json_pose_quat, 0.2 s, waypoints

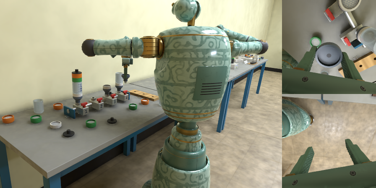R 318 -400 318, 0 0 -100, 74 -68 0, 73. L 387 256 215, 0 -1 -100, 95 -32 0, 55. Base. Camera -957 713 542, 88 -38 -30, -38 -92 5
{"right": {"position": [0.318, -0.400, 0.318], "rotation": [0.001, -0.915, -0.403, 0.002], "gripper": 0.073}, "left": {"position": [0.387, 0.256, 0.215], "rotation": [0.003, 0.814, 0.581, -0.003], "gripper": 0.055}, "base": [0.000, 0.000, 0.000]}

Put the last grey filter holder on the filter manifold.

{"right": {"rotation": [0.000, -0.915, -0.403, 0.002]}, "left": {"position": [0.381, 0.324, 0.228], "rotation": [-0.001, 0.808, 0.589, -0.002], "gripper": 0.049}, "base": [0.000, 0.000, -0.001]}
